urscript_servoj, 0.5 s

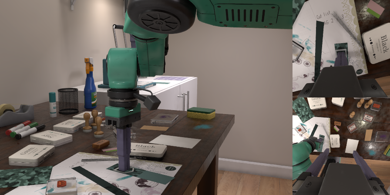R joints 121 34 -104 84 115 -97 48, 515 -162 264, 0 0 -100, 0 -100 0, 80. L joints 97 12 -116 85 99 -66 59, 491 4 14, 0 0 -100, -20 -98 0, 0. Torso joints 675. Camera 174 661 288, 37 -92 -16, -93 -37 0
servoj([2.1158, 0.5947, -1.8093, 1.4622, 2.0049, -1.6974, 0.8408]) # right
rq_move(0) # right
servoj([1.6910, 0.2019, -2.0239, 1.4899, 1.7344, -1.1524, 1.0264]) # left
rq_move(255) # left
set_torso([0.675])

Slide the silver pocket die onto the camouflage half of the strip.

servoj([2.1196, 0.5942, -1.8071, 1.4610, 2.0072, -1.7018, 0.8414]) # right
servoj([1.7819, 0.2367, -2.0088, 1.5713, 1.7853, -1.1878, 1.0493]) # left
rq_move(153) # left
set_torso([0.673])
